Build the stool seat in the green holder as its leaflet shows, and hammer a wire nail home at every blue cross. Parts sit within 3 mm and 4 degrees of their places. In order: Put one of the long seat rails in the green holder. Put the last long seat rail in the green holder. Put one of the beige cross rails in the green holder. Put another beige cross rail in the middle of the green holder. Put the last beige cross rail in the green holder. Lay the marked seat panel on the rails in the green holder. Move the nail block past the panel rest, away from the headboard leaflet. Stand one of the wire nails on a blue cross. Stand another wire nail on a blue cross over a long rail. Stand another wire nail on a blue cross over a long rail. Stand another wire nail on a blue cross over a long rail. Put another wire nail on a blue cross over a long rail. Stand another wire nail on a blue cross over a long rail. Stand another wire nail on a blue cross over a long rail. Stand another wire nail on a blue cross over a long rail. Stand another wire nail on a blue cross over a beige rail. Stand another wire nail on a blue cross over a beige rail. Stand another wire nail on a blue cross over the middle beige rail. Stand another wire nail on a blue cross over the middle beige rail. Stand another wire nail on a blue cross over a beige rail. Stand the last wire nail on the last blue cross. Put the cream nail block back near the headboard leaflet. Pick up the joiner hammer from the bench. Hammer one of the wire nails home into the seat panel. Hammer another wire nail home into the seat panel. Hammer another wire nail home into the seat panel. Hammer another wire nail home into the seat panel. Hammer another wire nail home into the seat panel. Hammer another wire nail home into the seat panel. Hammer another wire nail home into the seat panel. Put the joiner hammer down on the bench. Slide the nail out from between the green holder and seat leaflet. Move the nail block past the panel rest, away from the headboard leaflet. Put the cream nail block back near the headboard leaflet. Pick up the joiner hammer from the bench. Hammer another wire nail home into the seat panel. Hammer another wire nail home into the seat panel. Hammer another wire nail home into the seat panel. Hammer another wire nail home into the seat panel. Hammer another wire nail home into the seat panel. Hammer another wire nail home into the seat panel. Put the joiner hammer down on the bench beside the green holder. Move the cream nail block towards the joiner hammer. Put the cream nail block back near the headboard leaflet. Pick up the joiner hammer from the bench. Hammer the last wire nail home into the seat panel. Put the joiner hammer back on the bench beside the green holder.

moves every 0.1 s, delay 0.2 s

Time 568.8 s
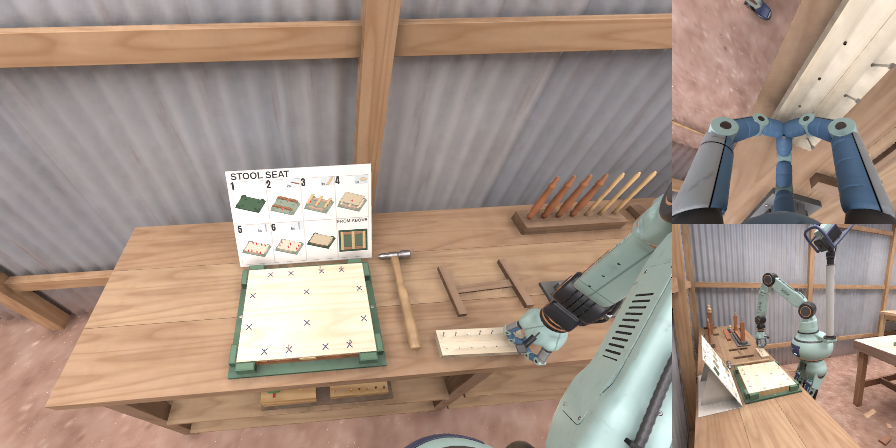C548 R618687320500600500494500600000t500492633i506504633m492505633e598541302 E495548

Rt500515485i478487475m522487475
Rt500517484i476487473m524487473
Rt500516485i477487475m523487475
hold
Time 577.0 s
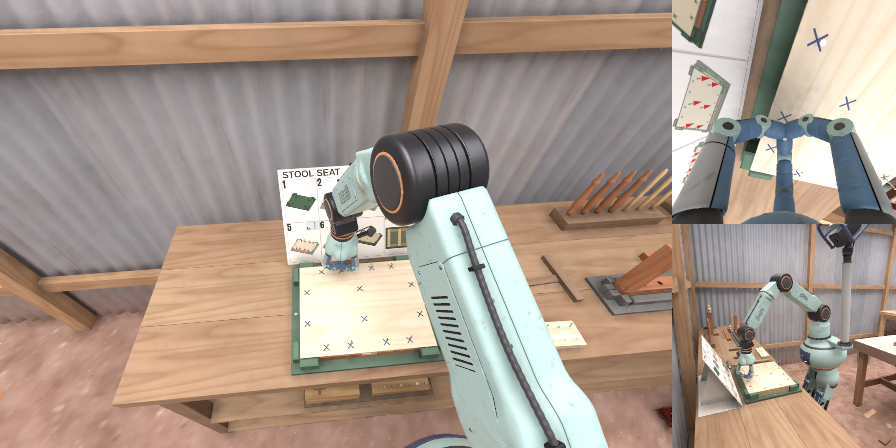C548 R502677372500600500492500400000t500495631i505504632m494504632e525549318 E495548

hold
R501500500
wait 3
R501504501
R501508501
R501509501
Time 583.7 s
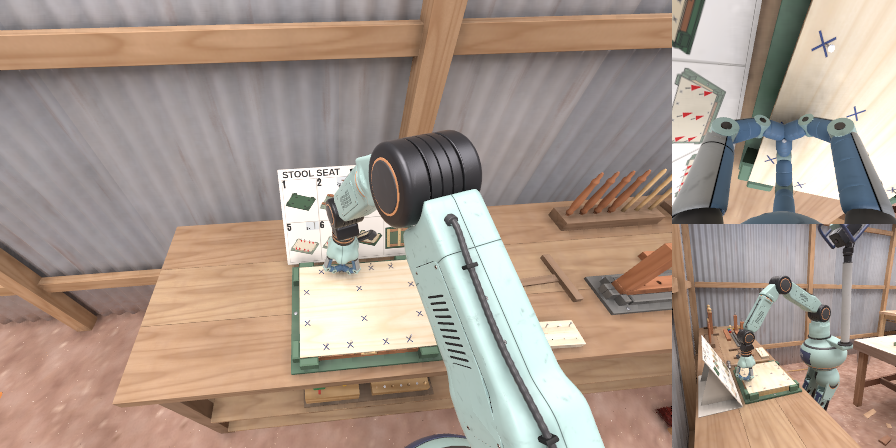C548 R503681373499600501492501400000t500494630i505503630m494503629e525552321 E495548

hold
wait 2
R501518497
hold
R501519497
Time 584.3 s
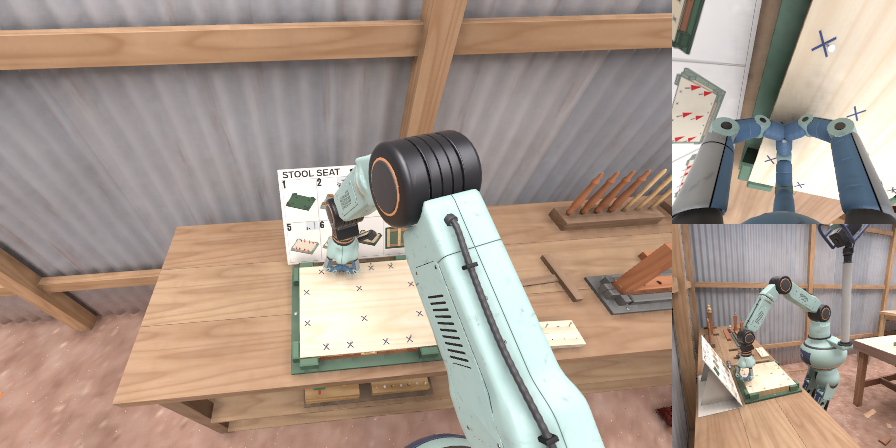C548 R503681373499600502492501400000t500494630i505503630m494504629e525552321 E495548

hold
hold
R501520497
hold
Rt500516488
Ri478487479
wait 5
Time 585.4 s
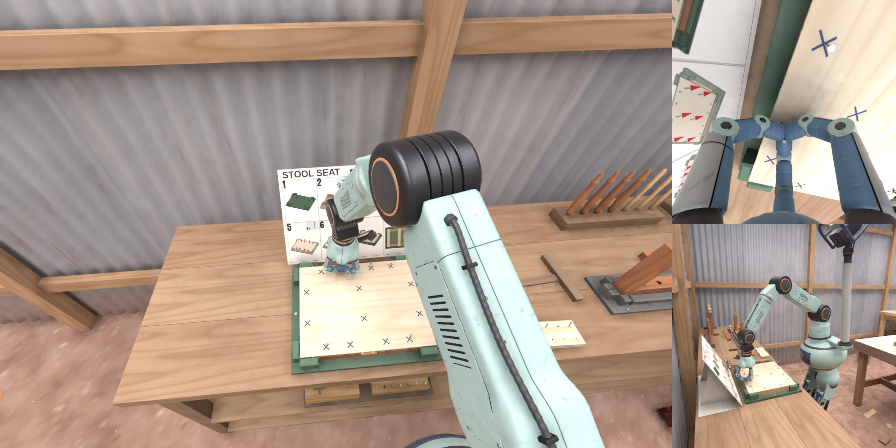C548 R503681373499600502492502400000t500494629i505503629m494504629e525552321 E495548

R501520497
hold
hold
hold
hold
R501520497
hold
hold
R501520497
hold
R501521497
hold
hold
R501521497
Rm521487480
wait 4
R501516498
R500510499
R500506499
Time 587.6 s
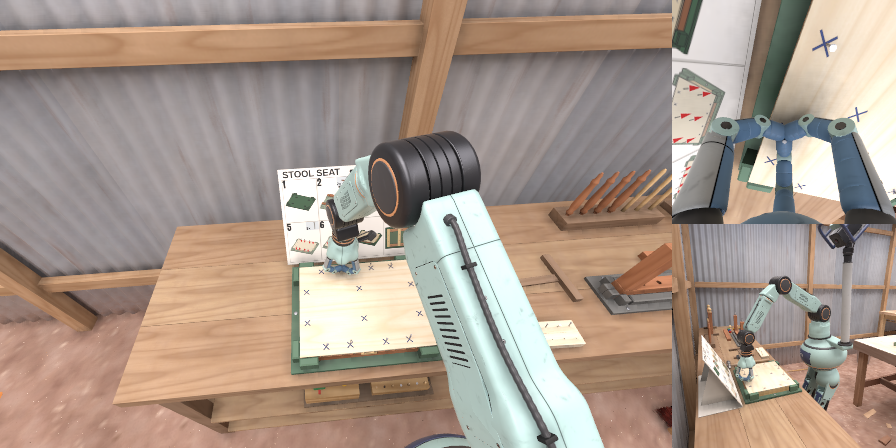C548 R503682373499600502492502400000t500494629i505503629m494504629e525553321 E495548

R500502500
R500501500i478487478
R500501500i478487477m521487478
R500501500t500516486m522487477
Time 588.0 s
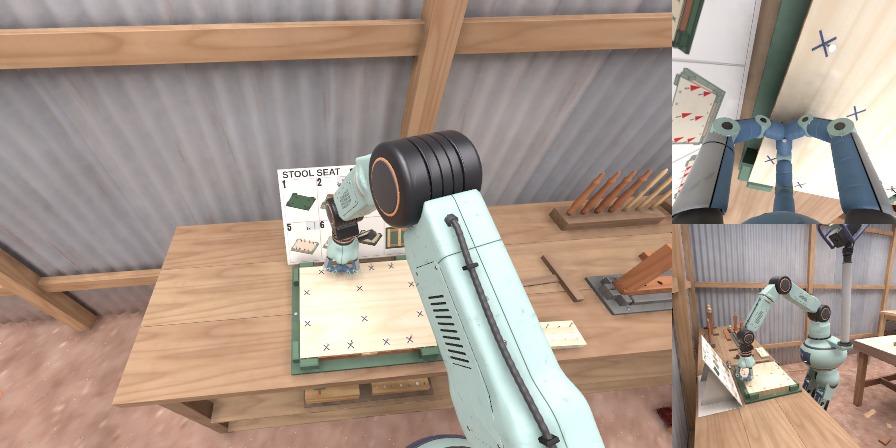C548 R503681372499600501492500400000t500495631i505503631m494504631e525552320 E495548

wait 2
Rt500508493i487492489m512493489
Rt500499500i499500500m501500500
Rt500498500i502501500m498501500
Rt500496500i504502500m497502500
Rt500492500i508504500m493504500
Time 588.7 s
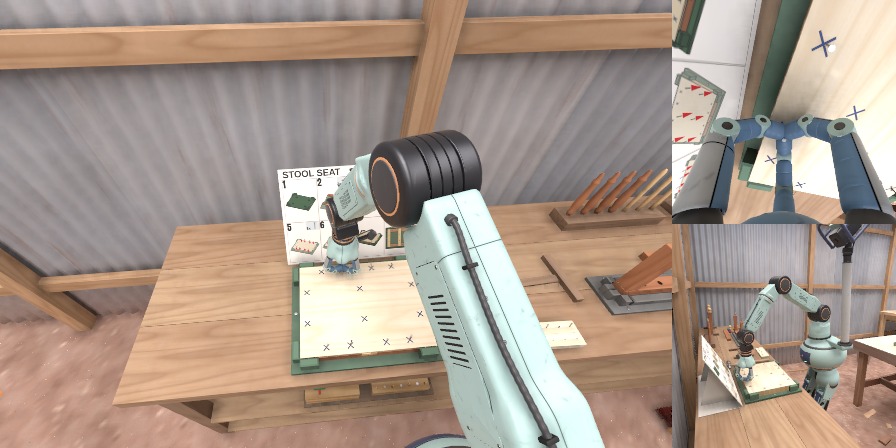C548 R503681372499600501492501400000t500494631i505503631m494504631e525552320 E495548

R500501500i508505501m492504502
Rt500494501m494503501
Rt500497501i503501501m498501501
R500500499
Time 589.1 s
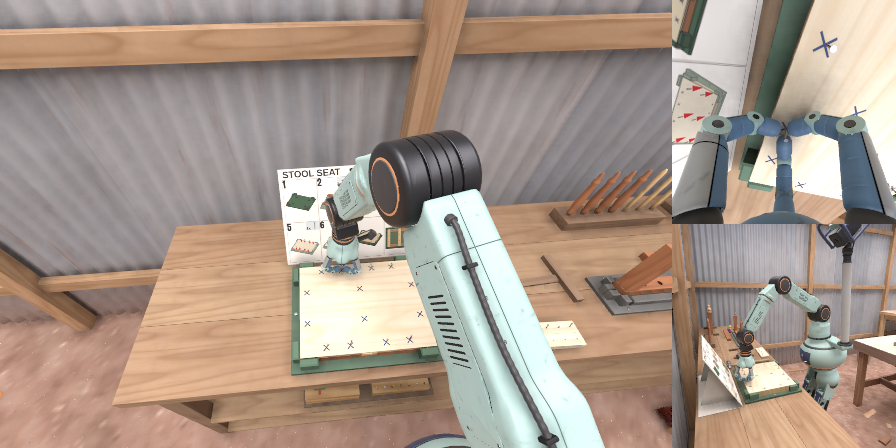C548 R503681372499600501492500400013t500486631i513507631m487508632e525552320 E495548

R500499499
R500498500
hold
hold
